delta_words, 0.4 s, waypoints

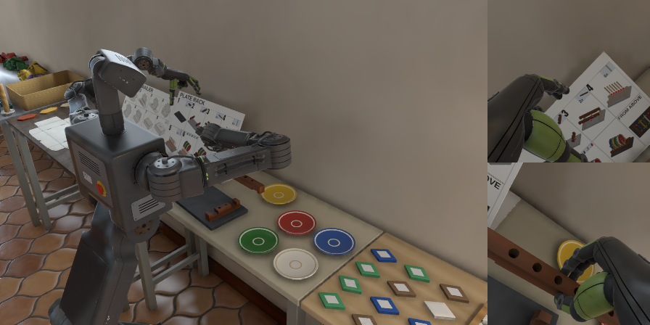R -57 857 1443, 0 100 0, 76 0 65, 20, tips 15 29 124, 24 63 125, 7 63 125, -10 42 56, -22 42 51. L -253 651 1685, 16 98 8, -86 18 -47, 96, tips 15 12 123, 23 -106 124, 6 -106 125, -10 -40 66, -21 -39 60. Base. Camera 998, -2 49 87, 100 3 0

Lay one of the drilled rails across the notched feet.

R left 108 down 5 away 41 cw 1 close 15t501512497i499495499m500494498r500500500l500500500 L right 0 tipaway 0t500500500i499500500r500500501l500500500 B500500500
